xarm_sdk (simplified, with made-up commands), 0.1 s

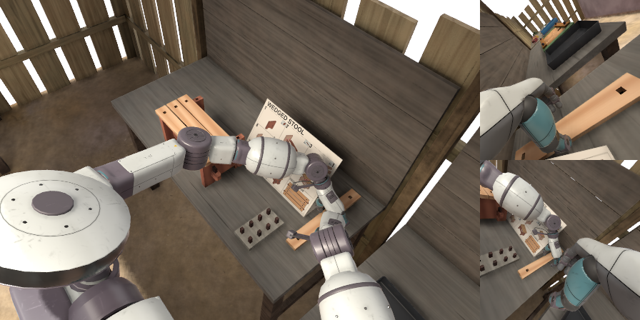R 612 -193 304, 1 0 -100, 91 42 0, 55, tips 22 20 153, 30 95 154, 6 95 155. L 829 -79 41, 14 0 -99, -1 100 0, 68, tips 21 -14 153, 30 -102 155, 6 -102 154. Base. Camera 123 -415 1323, 38 48 -79, 79 -62 0
right.set_servo_cartesian([611.7, -192.5, 303.9, 179.7, 0.2, 115.0])
right.set_gripper_position(390)
right.move_thumb(21.8, 19.9, 153.4)
right.move_index(29.9, 94.9, 154.2)
right.move_middle(5.7, 95.1, 154.6)
left.set_servo_cartesian([828.6, -78.7, 41.2, -180.0, 8.2, -179.5])
left.set_gripper_position(483)
left.move_thumb(21.5, -14.1, 153.2)
left.move_index(30.3, -101.9, 154.5)
left.move_middle(6.0, -102.2, 154.2)
base.move(0.0, 0.0, 0.0)

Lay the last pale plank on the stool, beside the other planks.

right.set_servo_cartesian([611.8, -193.1, 303.2, 179.8, 0.1, 115.0])
right.set_gripper_position(389)
right.move_thumb(21.4, 19.8, 153.4)
right.move_index(29.9, 95.1, 154.0)
right.move_middle(5.7, 95.2, 154.5)
left.set_servo_cartesian([827.9, -79.4, 32.2, -180.0, 8.0, -179.5])
left.set_gripper_position(484)
left.move_thumb(21.4, -14.0, 153.2)
left.move_index(30.3, -101.4, 154.6)
left.move_middle(6.0, -101.6, 154.2)
base.move(0.0, -0.1, 0.0)
